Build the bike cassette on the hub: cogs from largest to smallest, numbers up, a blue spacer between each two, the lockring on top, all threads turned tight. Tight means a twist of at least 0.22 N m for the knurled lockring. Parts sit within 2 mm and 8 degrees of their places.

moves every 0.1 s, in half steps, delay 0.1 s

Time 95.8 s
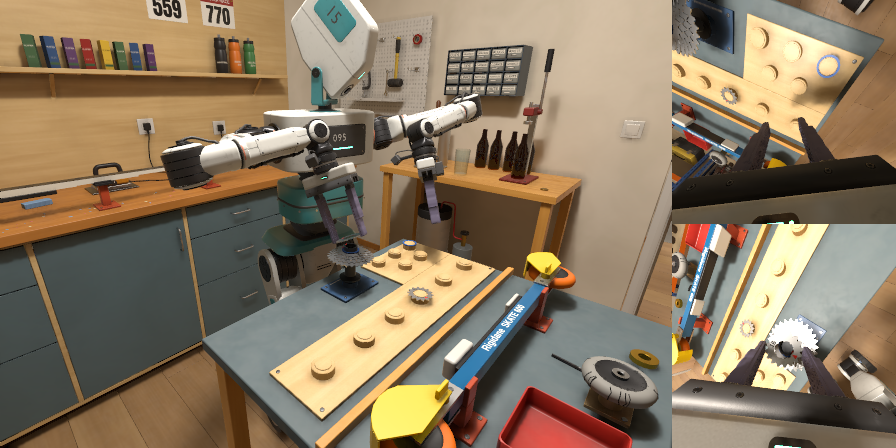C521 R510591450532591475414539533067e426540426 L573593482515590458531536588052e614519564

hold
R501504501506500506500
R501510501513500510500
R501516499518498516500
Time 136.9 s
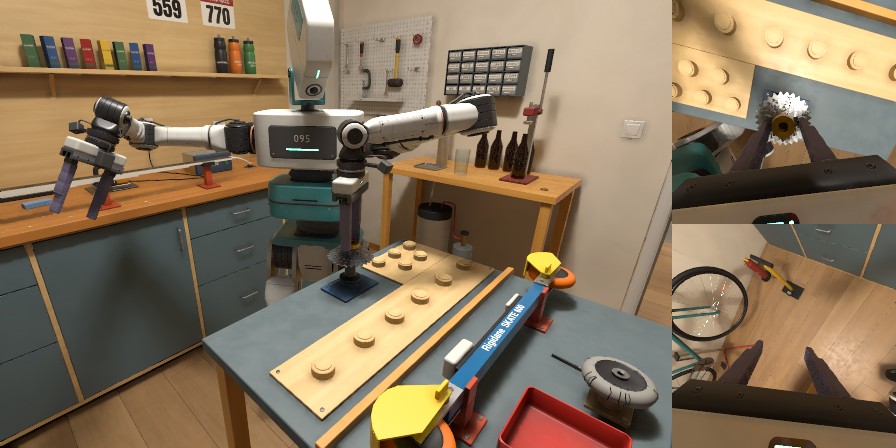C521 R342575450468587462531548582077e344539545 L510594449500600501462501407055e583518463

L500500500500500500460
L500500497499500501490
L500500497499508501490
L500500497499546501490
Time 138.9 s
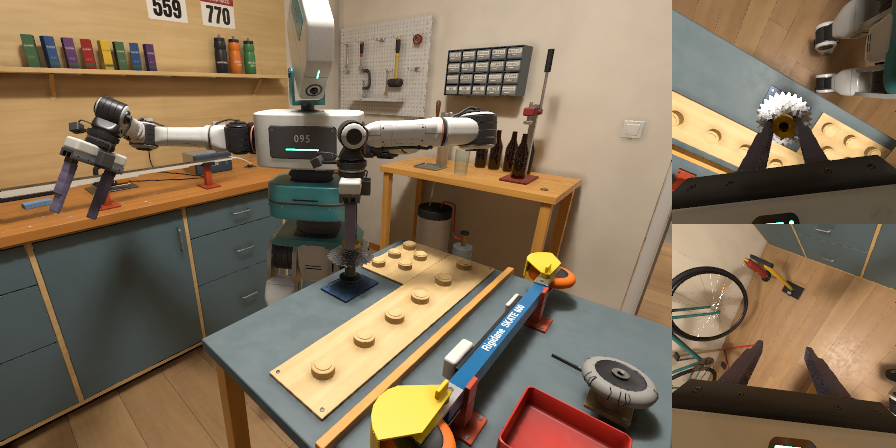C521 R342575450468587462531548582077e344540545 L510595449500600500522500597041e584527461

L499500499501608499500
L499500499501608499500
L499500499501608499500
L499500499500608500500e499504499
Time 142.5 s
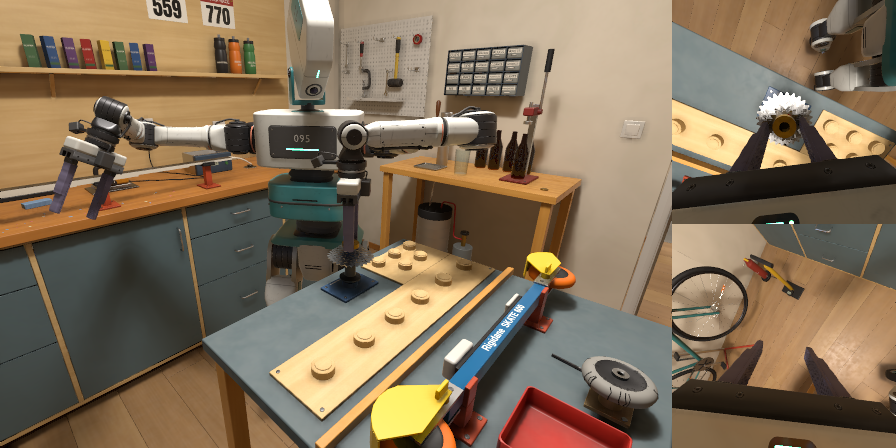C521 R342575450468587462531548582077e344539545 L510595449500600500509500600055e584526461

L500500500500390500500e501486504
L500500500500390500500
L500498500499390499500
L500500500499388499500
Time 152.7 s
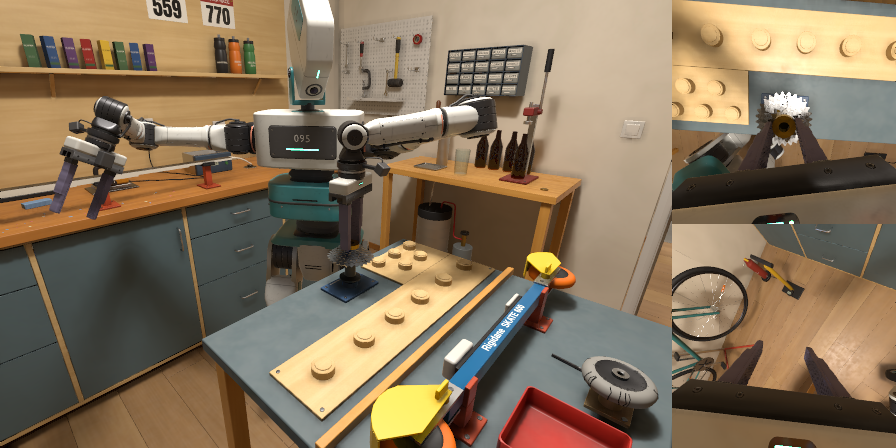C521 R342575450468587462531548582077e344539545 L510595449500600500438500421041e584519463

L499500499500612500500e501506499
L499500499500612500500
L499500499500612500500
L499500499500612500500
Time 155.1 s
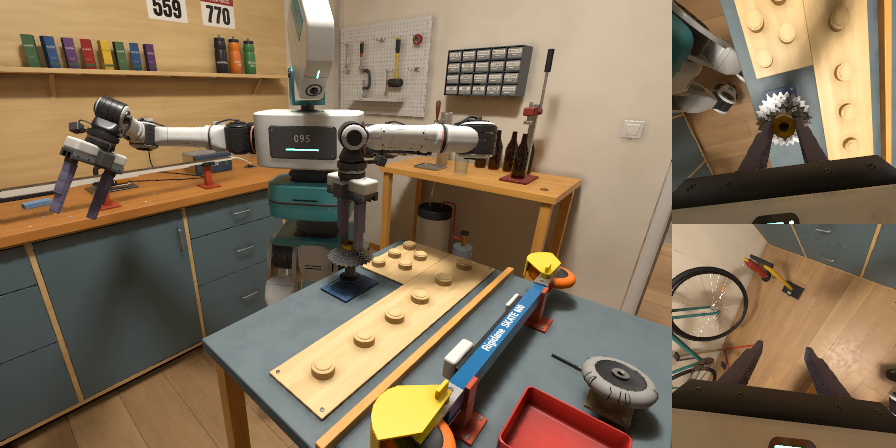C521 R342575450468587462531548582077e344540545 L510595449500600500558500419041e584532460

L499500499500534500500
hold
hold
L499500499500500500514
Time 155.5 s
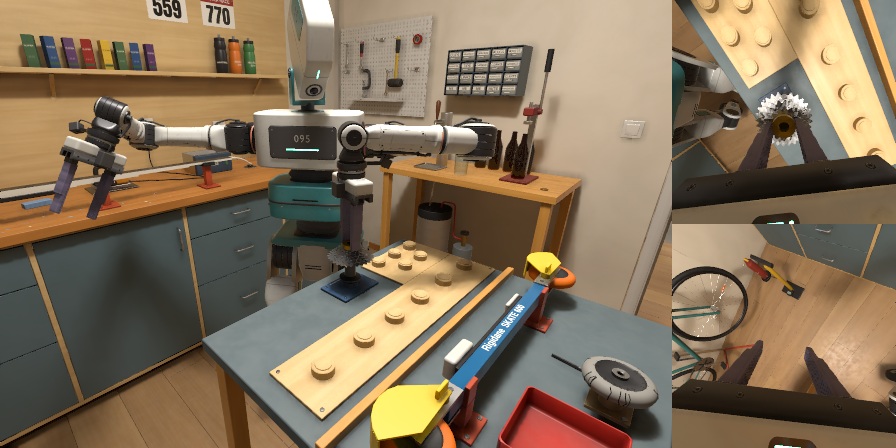C521 R342575450468587462531548582077e344540545 L510595449500600500539500408041e584533460

hold
hold
hold
L501500501500492500500
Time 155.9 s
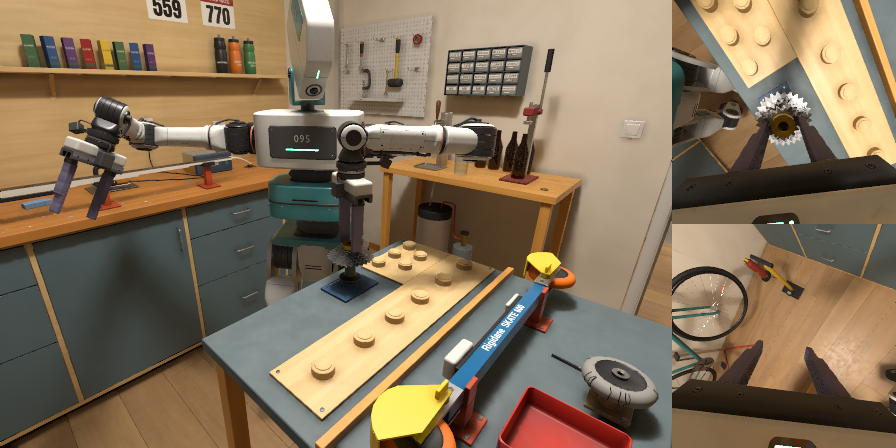C521 R342575450468587462531548582077e344540545 L510595449500600500539500408055e584533460

L501500501500452500500
L500500500500410500500e503488503
L500500500500394500500
L500500500500390500500
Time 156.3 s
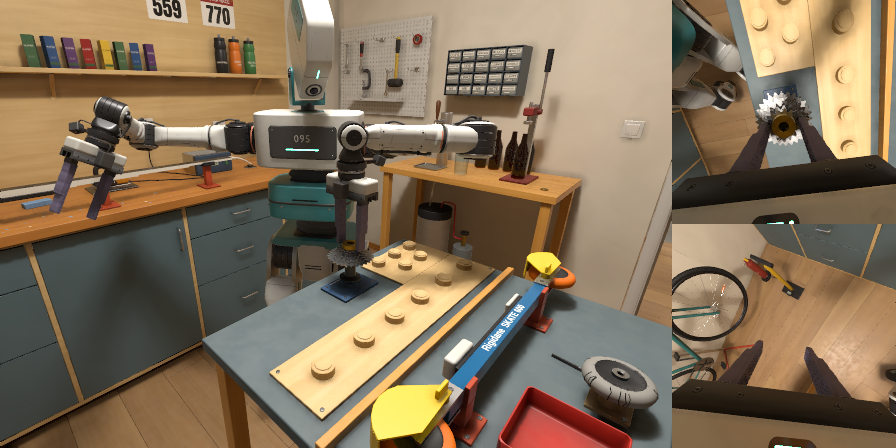C521 R342575450468587462531548582077e344540545 L510595449500600500575500434055e584532460

L500500500500388500500
L500500500500390500500e499490501
L500500500500390500500
L500500500500390500500
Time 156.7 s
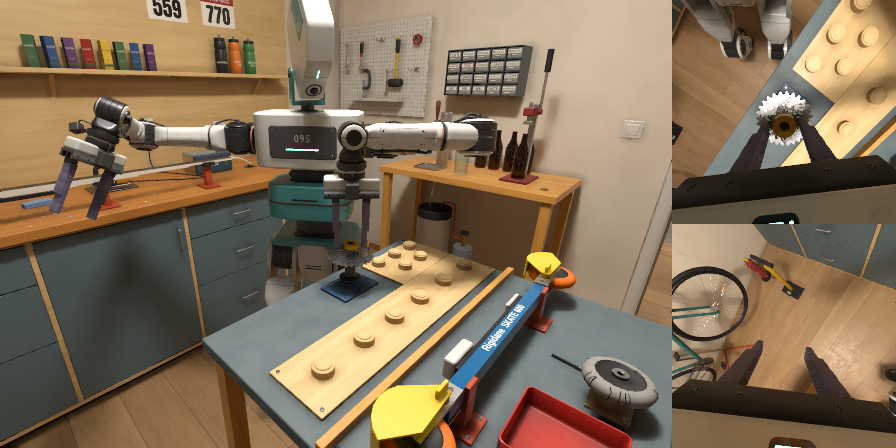C521 R342575450468587462531548582077e344540545 L510595449500600500599500511055e584530460

L500500500500388500500e503490503
L500500500500388500500
L500500500500390500500
L500498500500390500500
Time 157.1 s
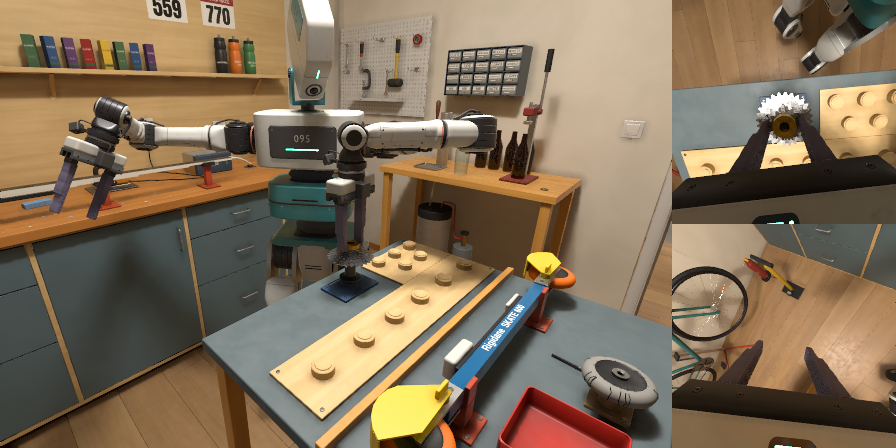C521 R342575450468587462531548582077e344540545 L510595449500600500558500582055e584528461

L500500500500390500500e500486503
L500500500500390500500
L500500500500390500500
L500500500500388500500
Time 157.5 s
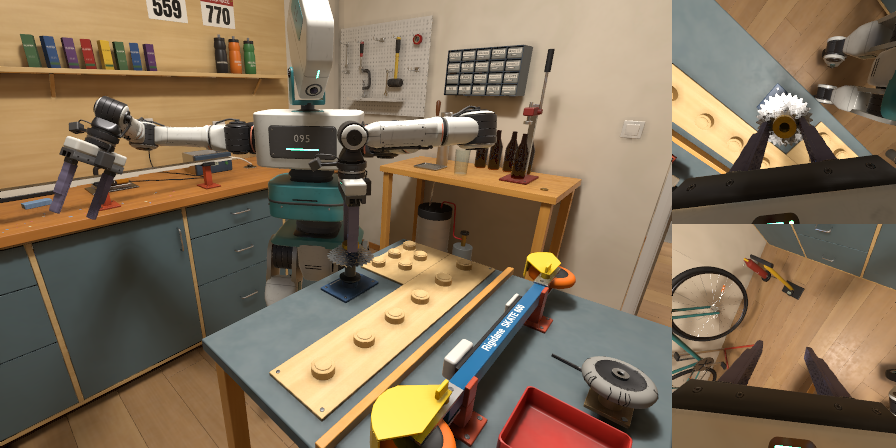C521 R342575450468587462531548582077e344539545 L510595449500600500479500598055e584526461

L500500500500388500500e500490503
L500500500499390499500
L500500500499390499500
L500500500500390500500e501486504
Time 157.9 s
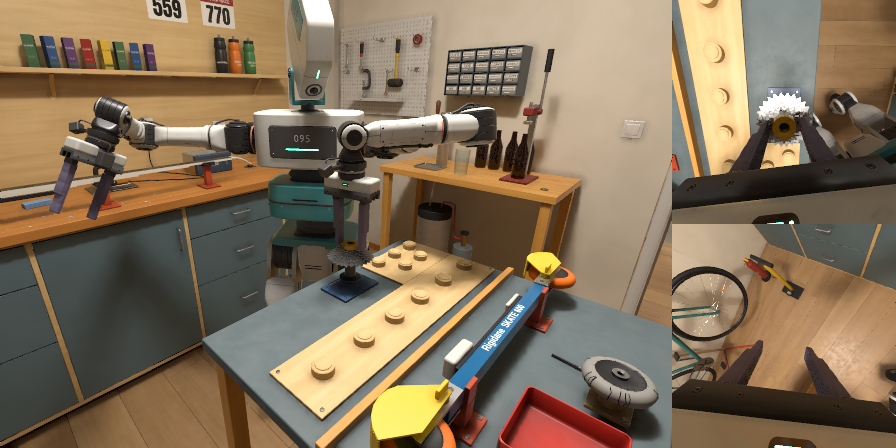C521 R342575450468587462531548582077e344539545 L510595449500600500413500550055e584524462

L500500500500390500500
L500500500500388500500
L500500500500388500500
L500500500500390500500e499486504
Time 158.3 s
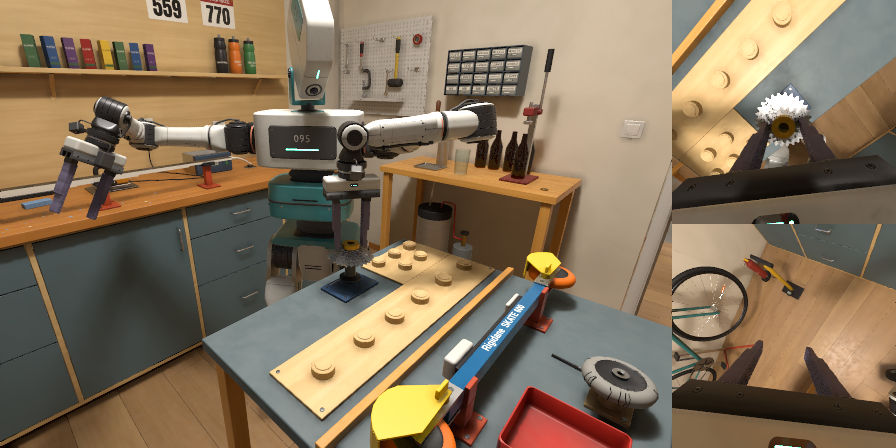C521 R342575450468587462531548582077e344539545 L510595449500600500405500468055e584522462

L500500500499390499500
L500500500500394500500
L500500500500412500500
L500500500500436500500
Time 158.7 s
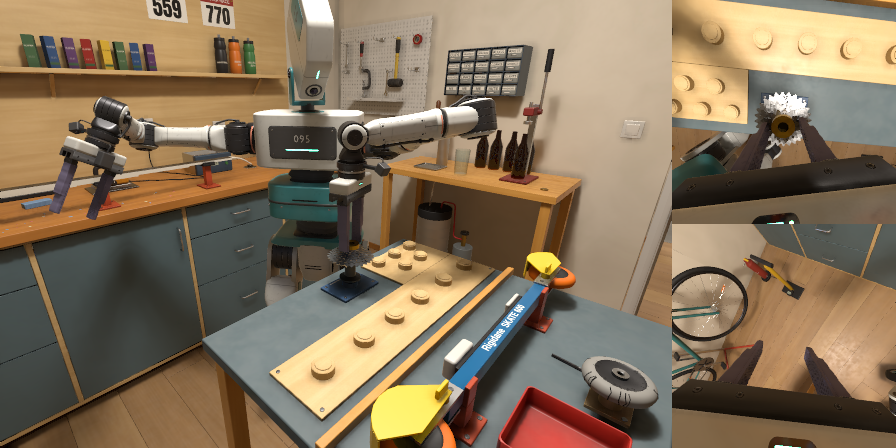C521 R342575450468587462531548582077e344540545 L510595449500600500457500410055e584520463

L499500501500466500500
hold
hold
hold
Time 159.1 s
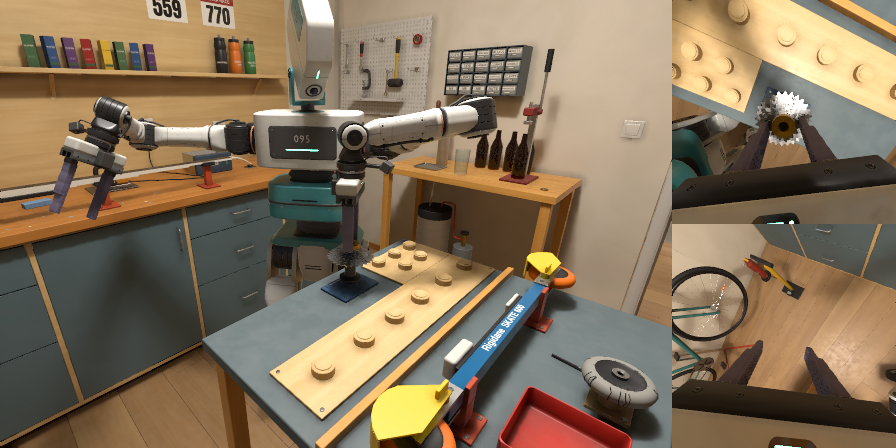C521 R342575450468587462531548582077e344540545 L510595449500600500477500403055e584519463

L501500499500500500460
L500500500500500500460
L500500500500500500460
hold
L500500497500500500490
L500500497500500500490
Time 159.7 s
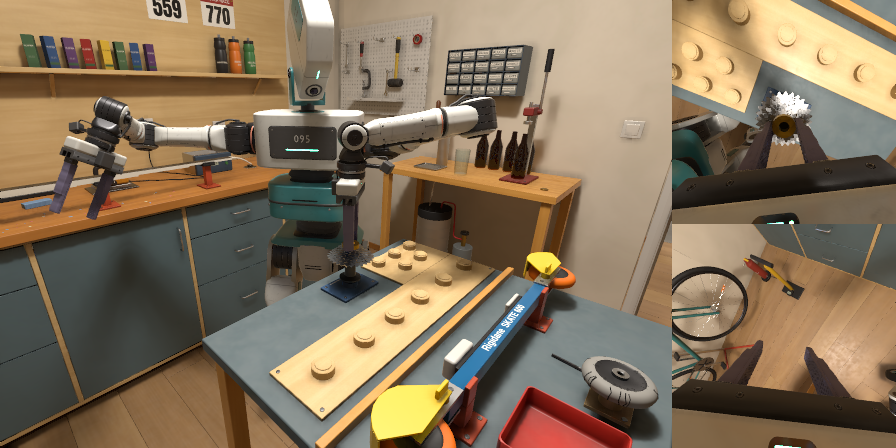C521 R342575450468587462531548582077e344540545 L510595449500600500477500403042e584519463

L500500497500520500490e499494501
L500500497500556500500
L500500497500582500500
L500500497500590500500
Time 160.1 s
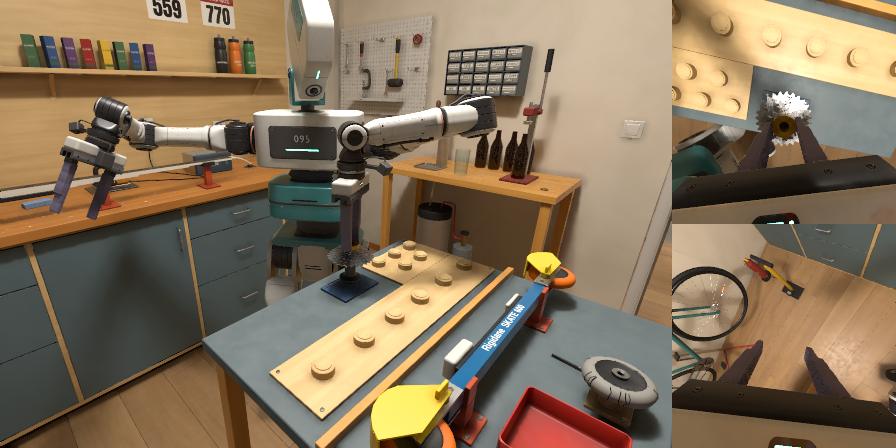C521 R342575450468587462531548582077e344540545 L510595449500600500452500412042e584519463

L500500497500590500500
L500500497500590500500
L500500497500592500500e501504499
L500500497500592500500
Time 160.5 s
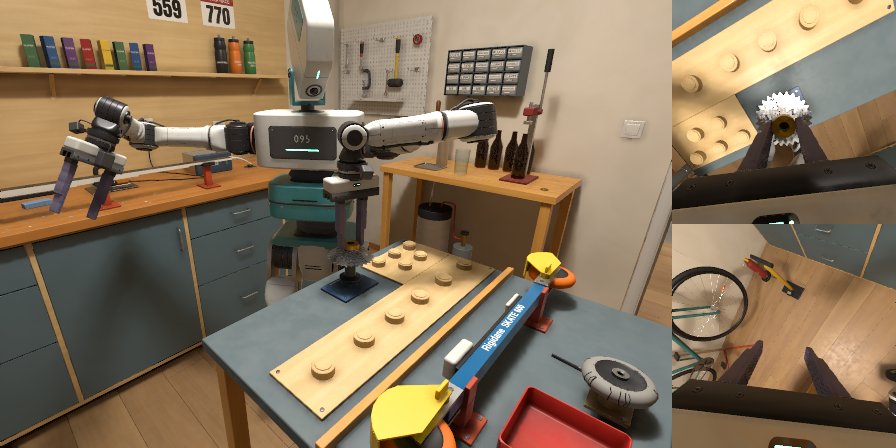C521 R342575450468587462531548582077e344540545 L510595449500600500408500461042e584522462

L500500497500590500500
L500500497500590500500
L500500497500590500500
L499500499499592501500e500504500
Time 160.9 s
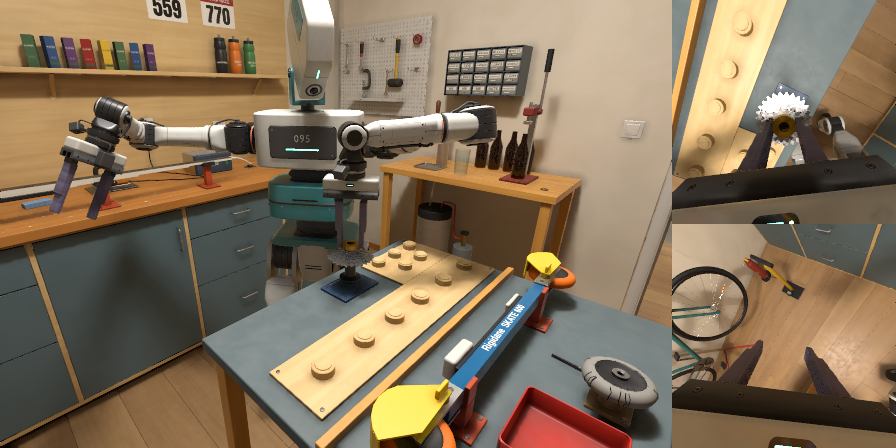C521 R342575450468587462531548582077e344540545 L510595449500600501404500528042e584523462

L497500497499592501500
L497500497500590500500
L497500497500576500500
L499500499499552501500
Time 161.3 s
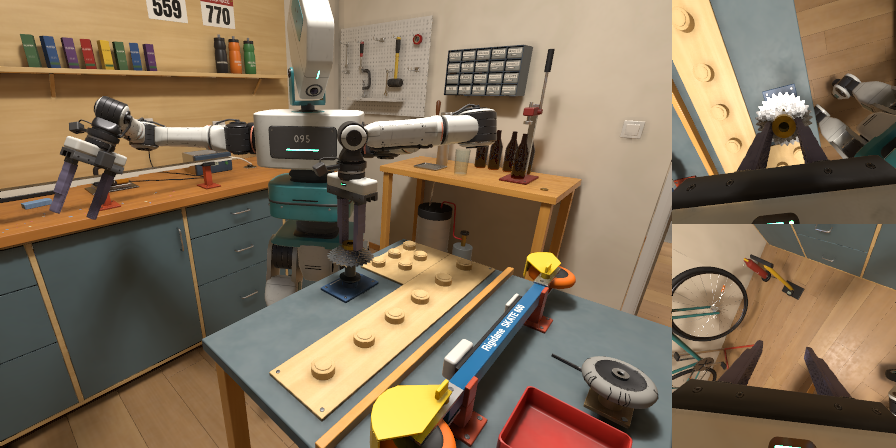C521 R342575450468587462531548582077e344540545 L510595449501600500442500581042e584525461

L499500499500538503500
L499500499501534501500
L500500500500532500500
L501500499500530500500e501496501
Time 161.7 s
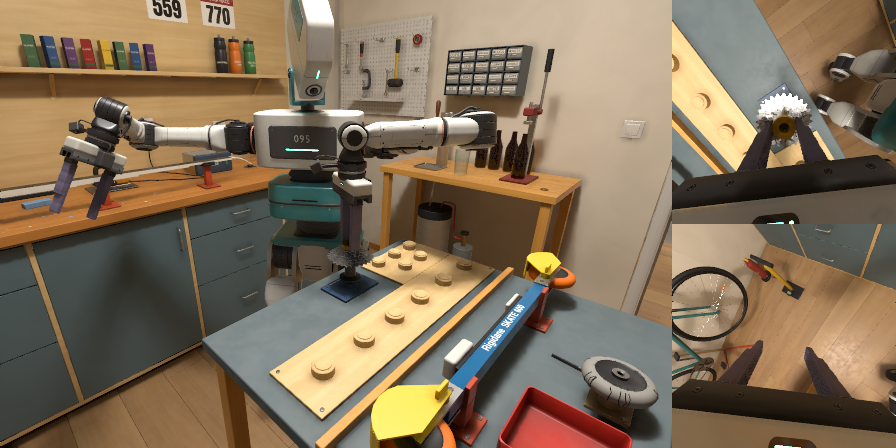C521 R342575450468587462531548582077e344540545 L510595449500600500467500594042e584526461

L501500499500528500500
L501500499499522499500
L500500500500498500500
hold
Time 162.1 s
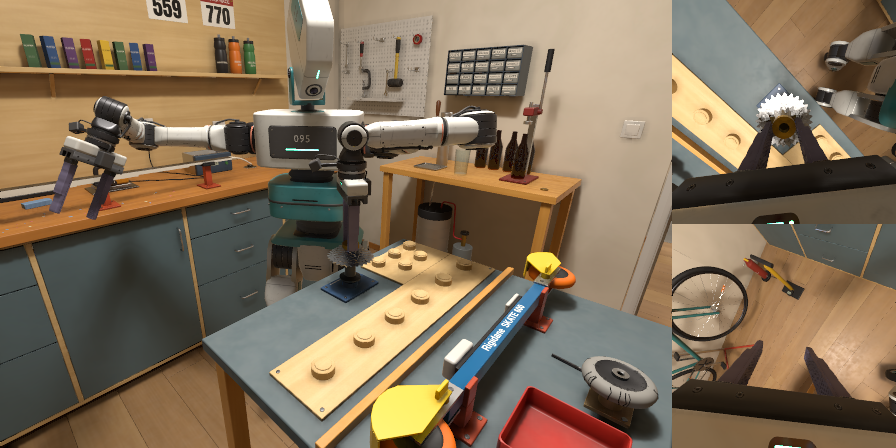C521 R342575450468587462531548582077e344539545 L510595449500600500482500598041e584526461

hold
L500500500500498500500
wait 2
L500500500500506500500
L500500500500514500500
L500500500500516500500
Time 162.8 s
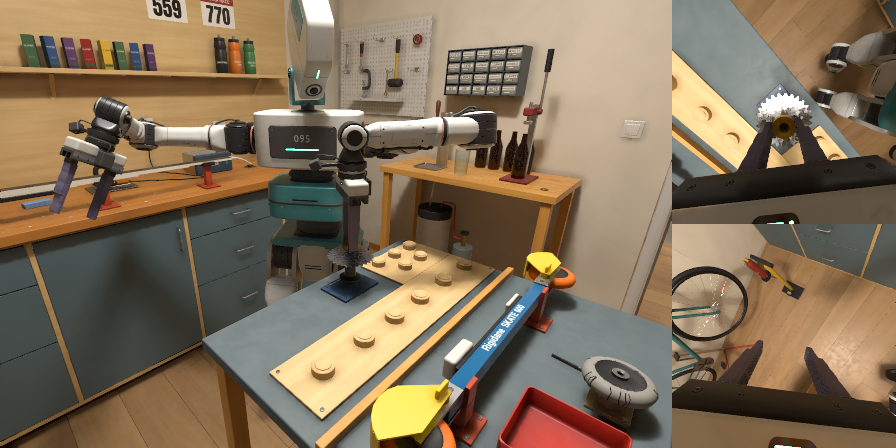C521 R342575450468587462531548582077e344540545 L510595449500600500480500598041e584526461

hold
hold
L500500500500504500514
hold
hold
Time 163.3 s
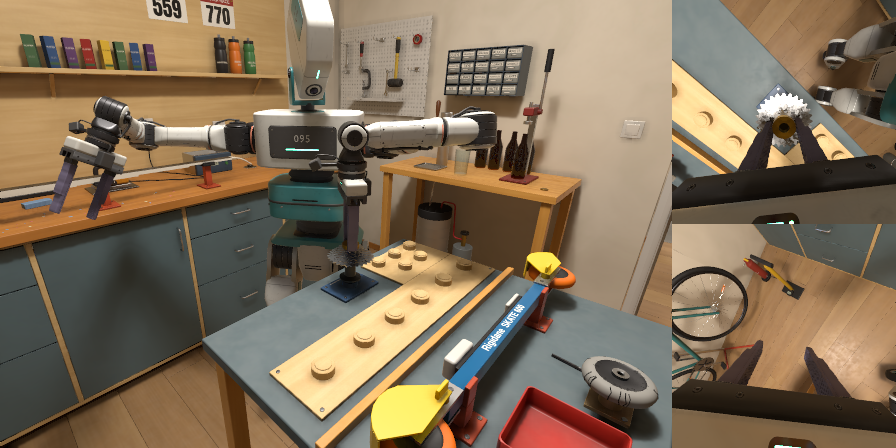C521 R342575450468587462531548582077e344540545 L510595449500600500486500599041e584526461

L500500500500502500500
L500498500
L500490500
L501476499
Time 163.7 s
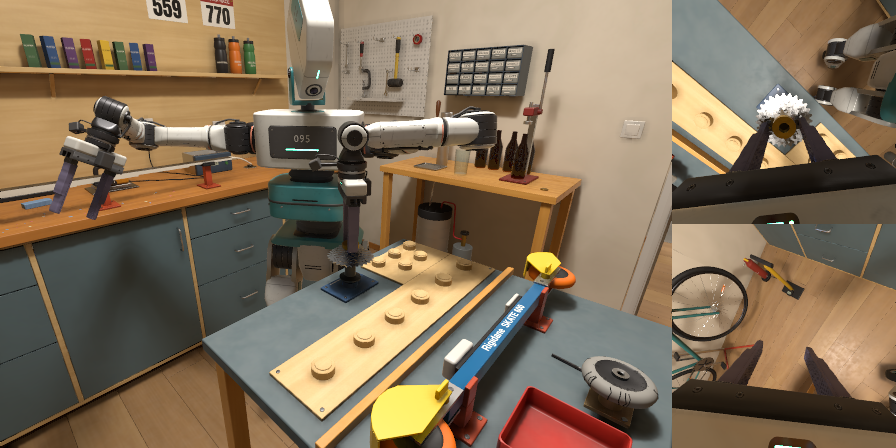C521 R342575450468587462531548582077e344540545 L510595449500600500487500599055e584526461

L510450493487494504500
L523424486472484511500
L544412476459476512500
L564414465453468512500
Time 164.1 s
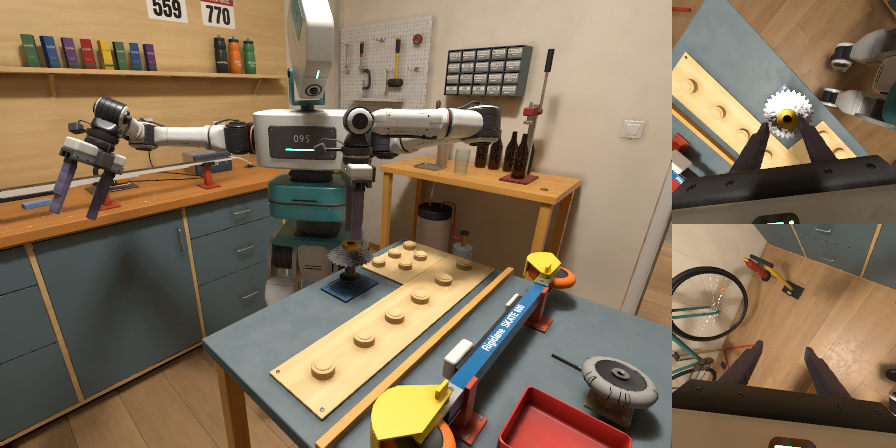C521 R342575450468587462531548582077e344540545 L512585448496599490482509598055e589523466

L575428457463468508500e560500570
L581442454480470503500e542504554
L570462459492478500500e527508536
L550482471499488499500e515508521
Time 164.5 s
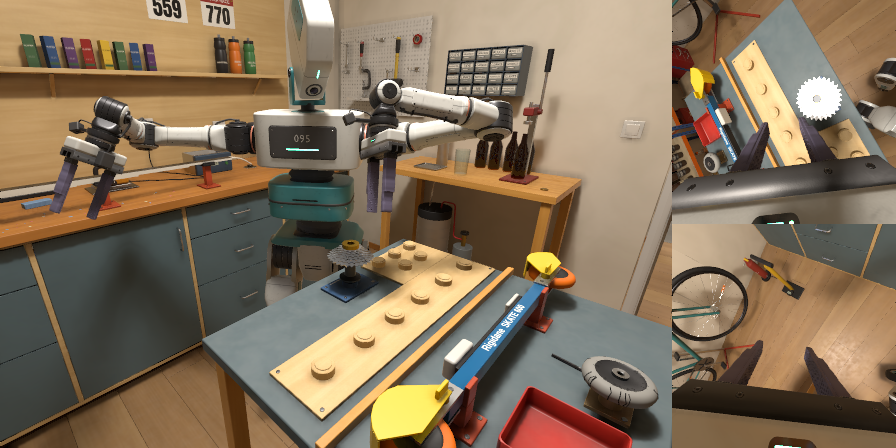C521 R342575450468587462531548582077e344540545 L528568439495593463459532585055e602523481

L528496483501494499500
L511500494
hold
hold
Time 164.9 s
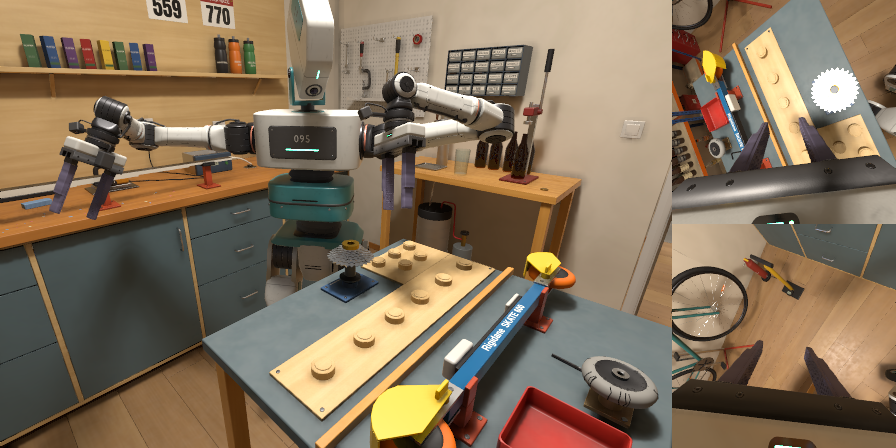C521 R342575450468587462531548582077e344540545 L535566435498593463454532583055e605524484

hold
hold
hold
hold
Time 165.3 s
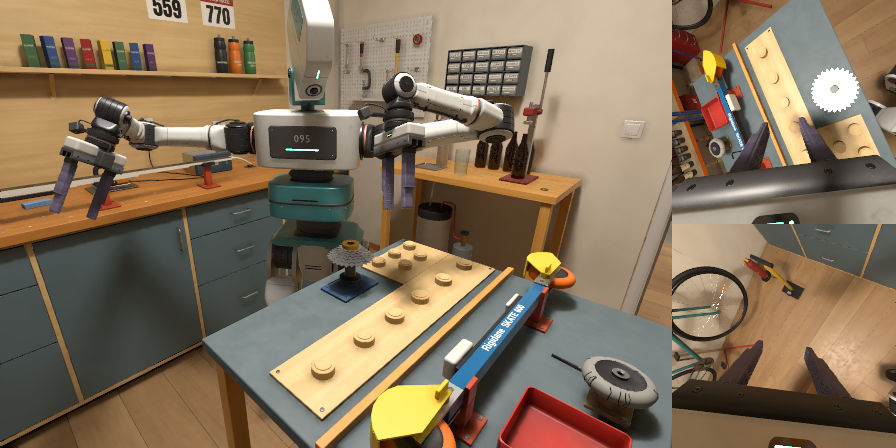C521 R342575450468587462531548582077e344540545 L535566435498593462454533583055e605524484

hold
hold
hold
hold
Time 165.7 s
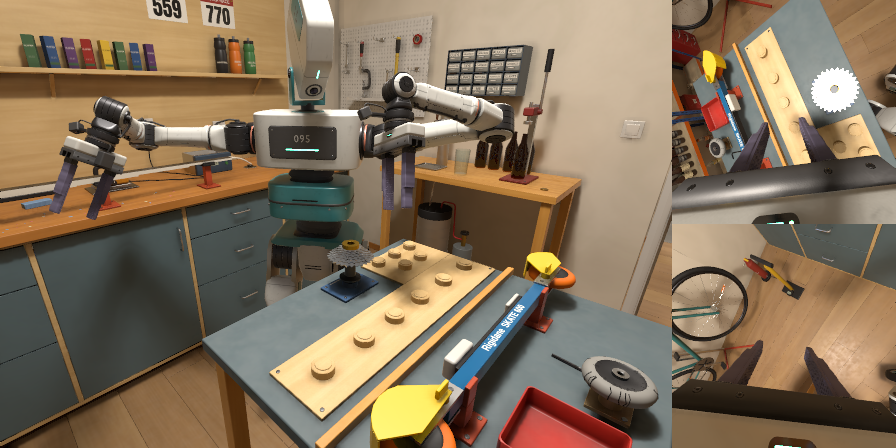C521 R342575450468587462531548582077e344540545 L535566435498593462454533583055e605524484

done
